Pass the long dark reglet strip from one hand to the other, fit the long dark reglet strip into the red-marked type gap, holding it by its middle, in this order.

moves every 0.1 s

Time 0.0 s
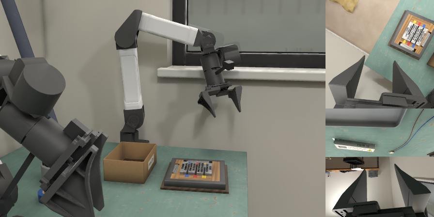C512 R477564369578562493498513599075 L552556507526587459403522486075

R500500500500500500460 L500500500500500500460
R500497504500498500460 L499499500500502500460
R501492511500494500460 L497498499500505500460
R501486522500488501478 L492497497501511499460
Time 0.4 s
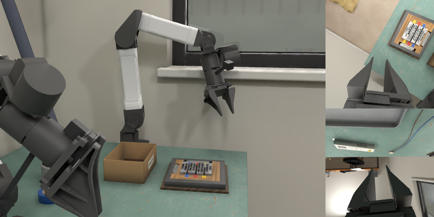C512 R477564370578563494497513599023 L551556507526588459403522488022

R500480534501481502500 L487497496502517498467
R500474543501475502500 L483496494503523497500
R498473549501472503500 L479497493503528497500
R495476554502470505500 L476498493504531497500
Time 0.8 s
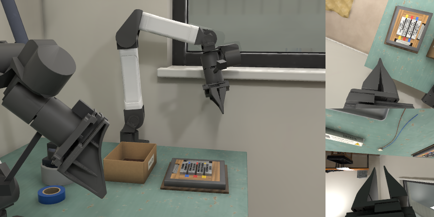C512 R478557381577563510476514596022 L548556507521589459403525505000

R493480556502469507500 L473499493504533498500
R491482556502469508500 L472500493505534497500
R491484555502469508500 L471501494505534497500
R491485554502470507500 L471501496505534497500
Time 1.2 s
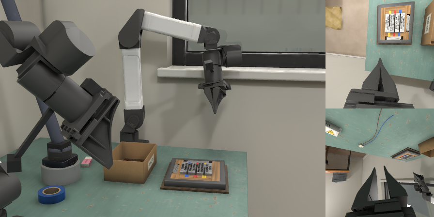C512 R478552397566567533448510585022 L541556505512590458410527533000

R491486553501470507500 L471502497505534497500
R492488551501470507500 L472502498505534497500
R492490550500470506500 L472503498505534497500
R493491549500471506500 L473503499504534497500
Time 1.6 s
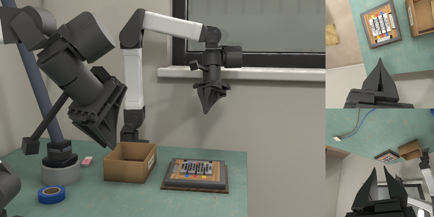C512 R477549412550571550425506566022 L533556504502591459424528558000

R493493550500471506500 L474503499504533497500
R493494550500471505500 L475503500504533497500
R494495548500472505500 L475503501504533496500
R495496541500475504500 L474504502503533497500
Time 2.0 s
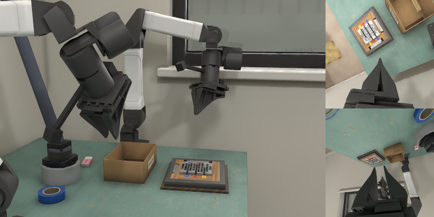C512 R476548426530574561409502542022 L526557503494592462444528578000

R496496533500480503500 L472507502503534498500
R496495522501486501500 L472507502503534498500
R496495513501491500500 L471507502503534498500
L471507503502533498500
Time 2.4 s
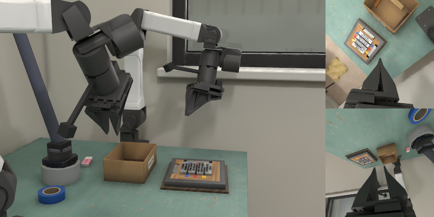C512 R475548432520574564405500530022 L519557502486593466471529591000

L472507504502533498500
L472507504502532498500
L473506503501533497500
L474506503501533497500
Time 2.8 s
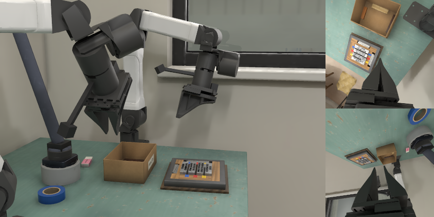C512 R475548432520574564404500530022 L512559501478593471498529596000

L473506504501533497500
L474506505500532497500
L474507505500532497500
L475507505500532497500
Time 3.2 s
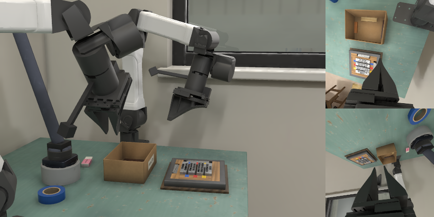C512 R475548432520574564404500529022 L505561501473594478526529592000

L477508504499533497500
L479508503499533497500
L481509502498532496500
L481509502498532496500
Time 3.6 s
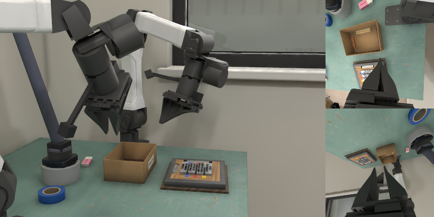C512 R475548432520574564404500529022 L499563500468594486552530580000

L481510502497532496500
L482510501497532497500
L482510500497531497500
L482511500497531498500
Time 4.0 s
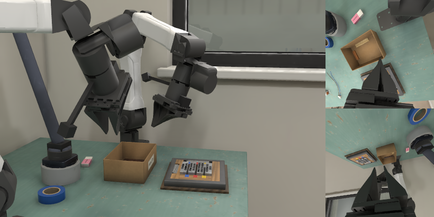C512 R475548432520574564404500529022 L493566500466594494573531561000

L481512500497531499500
L481513501498531499500
L482514501498531500500
L482514500498531500500
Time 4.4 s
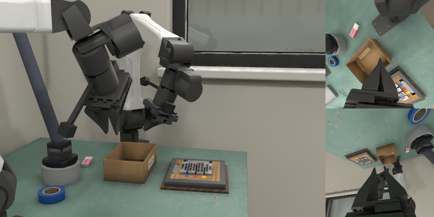C512 R475548432520574564404500529022 L486569499464593502587532537000

L482514499498531501500
L481514498497531502500
L480514498497531503500
L480514498498530504500
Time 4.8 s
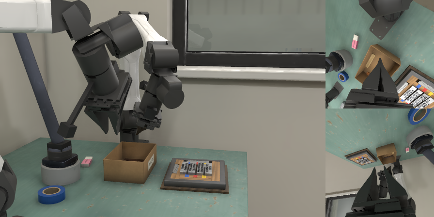C512 R475548432520574564404500529022 L480572499464593510593535510000

L481514499498529504500
L483513499498525504500
L487511499498520504500
L491509499499514503500
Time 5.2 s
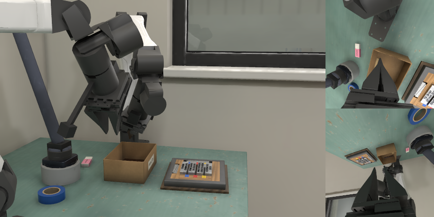C512 R475548433520574564404500529022 L475574498465592517592537487000

hold
hold
hold
hold
hold
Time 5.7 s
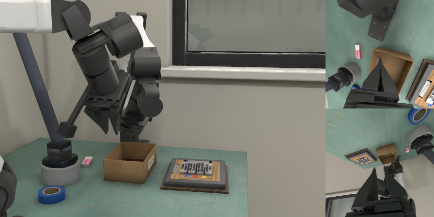C512 R475548433520574564404500529022 L474575498466592518591537483000

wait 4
L495508501501502503500
L492513500501502504500
L488521501501502507500
L484527500501502509500
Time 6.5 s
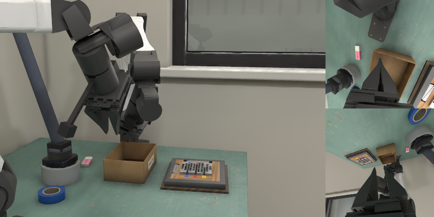C512 R475548433520574564404500529022 L473578499464591520590539483000

L484530500500501509500
L485530500499500507500
L488528500
L491525501
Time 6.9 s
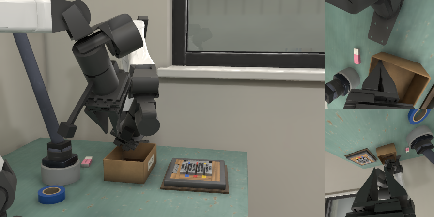C512 R475548433520574564404500529022 L470585500459589521588545483000

L493522500
L494518499
L495513498
hold
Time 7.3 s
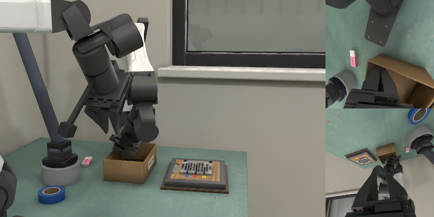C512 R475548433520574564404500529022 L469590501459589520588545482000

L496505498500499502500
hold
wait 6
L495501501500499502500
L494500502499499502500
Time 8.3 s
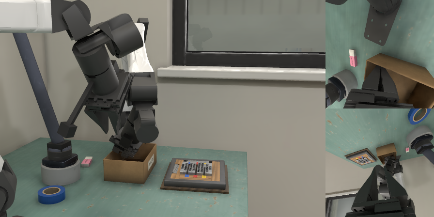C512 R475548433520574564404500529022 L469590500458589519588545482000

L494502503
L496503503
L501503500499500501500
L507502496499500500500
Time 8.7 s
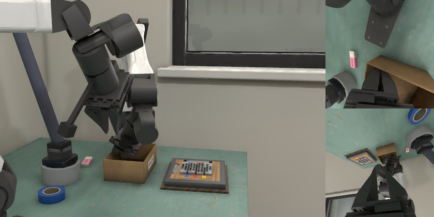C512 R475548433520574564404500529022 L469591501458588520587546483000

L510501494
L512500493500501500500
L512500491
L512498491
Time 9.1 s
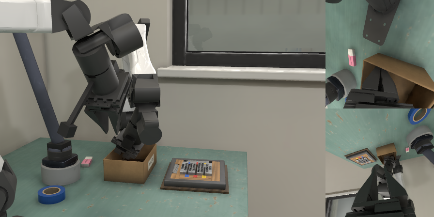C512 R475548433520574564404500529022 L471591500457588519587546483000

L509494492500501499500
L505488494499501499500
L501486496497505500500
L497487500495510502500
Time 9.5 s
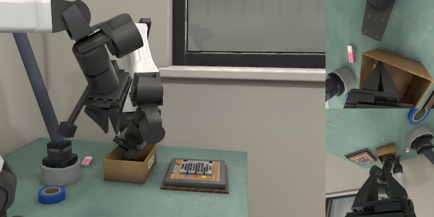C512 R475548433520574564404500529022 L472589497457589518587546482000

L495490505493517504500
L494493510491521506500
L495496511491523506500
L495497512492521506500
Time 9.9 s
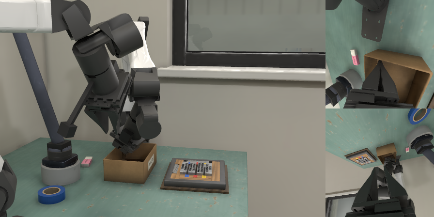C512 R475548433520574564404500529022 L471588498458589519582546467000

L496498510494516505500
L496498506496511504500
hold
hold
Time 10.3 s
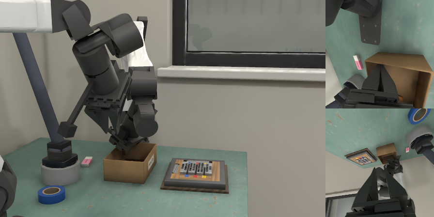C512 R475548433520574564404500529022 L471587500458589520576546455000

hold
hold
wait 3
L497501500501497501500
L497503496503492500500
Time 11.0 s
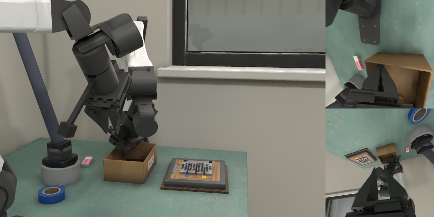C512 R475548433520574564404500529022 L471587500458588520576546454000

L497504494505486499500
L496505493507481498500
L495506494509479498500
L494506496509479498500
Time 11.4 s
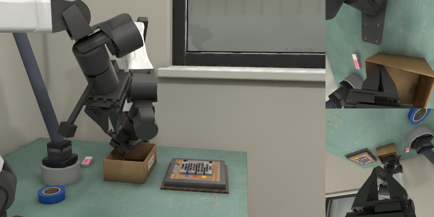C512 R475548433520574564404500529022 L471589500457588521581547466000

L494507498507482498500
L494507499505487499500
hold
L495505501
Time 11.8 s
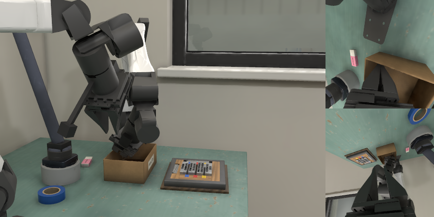C512 R475548433520574564404500529022 L470590499457588520586546478000

hold
hold
hold
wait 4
L497502503
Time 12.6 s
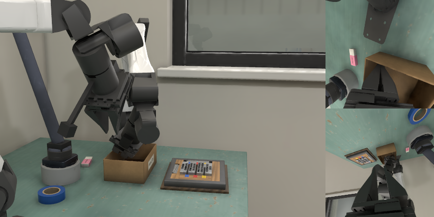C512 R475548433520574564404500529022 L470590499457588519586546480000

L497502504501497502500
L497504505502497503500
L498505505
L501505502501498502500
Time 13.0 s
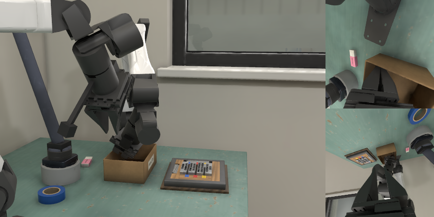C512 R475548433520574564404500529022 L469591500456588520586547482000

L504506499500500500500
L506504498
L506502498501501500500
L506501498
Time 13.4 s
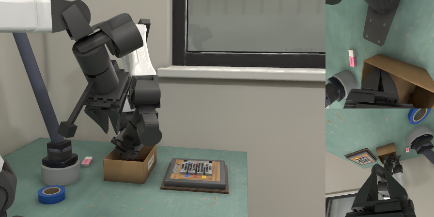C512 R475548433520574564404500529022 L470591500456588520586547482000

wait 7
R499497503
hold
L504500499
L506501497500500499500
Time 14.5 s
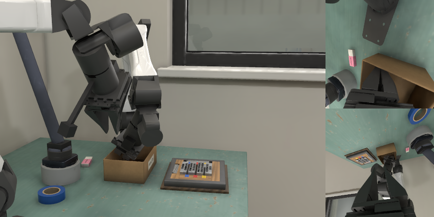C512 R475548433520574564404501529022 L470591500456587520586548482000

L508502495499500498500
L510501494500500498500
L511500495501501498500
L511497494
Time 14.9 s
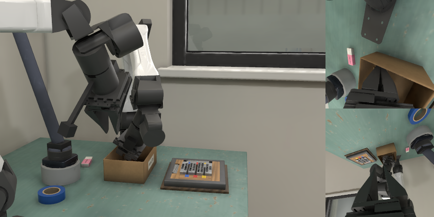C512 R475548433520574564404501529022 L472591499456588519586547482000

L509493495500502499500
L504489496498505500500
L499487498495509502500
L496490504493515504500
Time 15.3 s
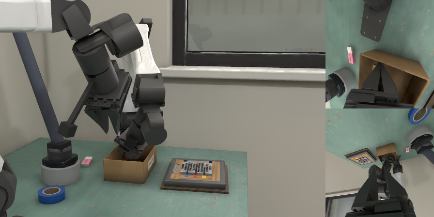C512 R475548433520574564404501529022 L473590498457588520586547479000

L495493508491520506500
L494495510491522506500
L494498511492522507500
L495499510494517506500
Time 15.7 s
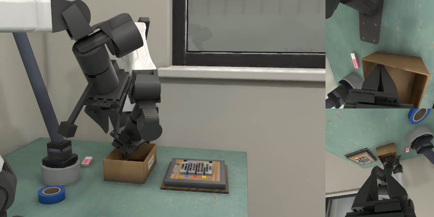C512 R475548433520574564404501529022 L472589499457588521578548460000

hold
L497498503
hold
hold
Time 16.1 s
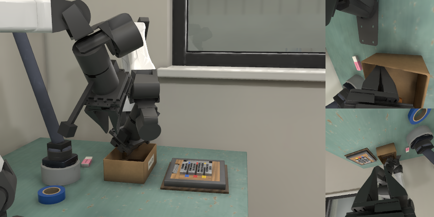C512 R475548433520574564404501529022 L472589500457588521575548454000

hold
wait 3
L494501501498501501500
L493503499497501500500
L491506499
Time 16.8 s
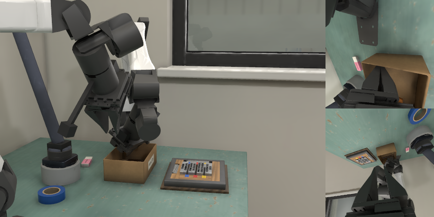C512 R475548433520574564404501529022 L472589500457588522574548453000

L493508498
L497509498497500500500
L502509499499500500500
L505506497499501499500
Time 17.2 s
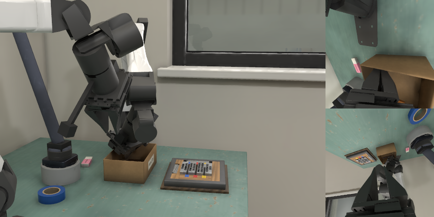C512 R475548433520574564404501529022 L471591500458588521574547452000

L507502495
L507501495500501499500
L507501493
hold
